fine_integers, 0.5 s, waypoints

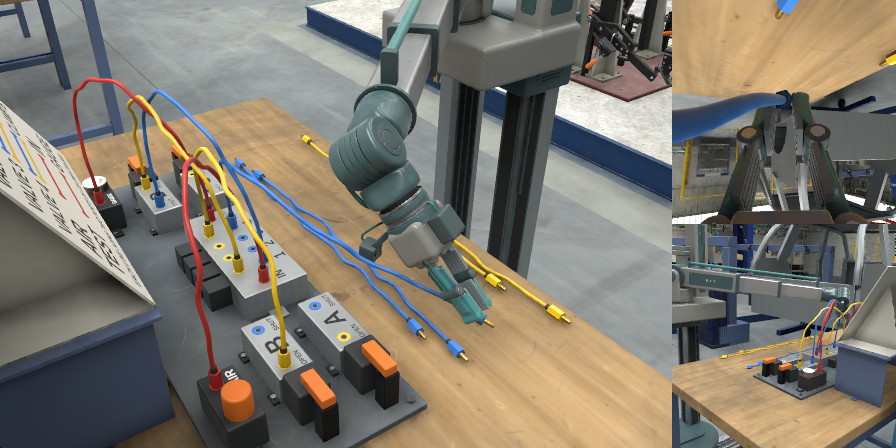R 593 690 97, -29 59 -75, -89 -45 -1, 13. Camera 1053 1131 633, -43 -71 -55, -85 53 -3
59268,68968,9740,-22474,13778,8342,1303

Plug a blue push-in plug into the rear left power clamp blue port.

64206,63028,13628,-28648,10768,2589,0
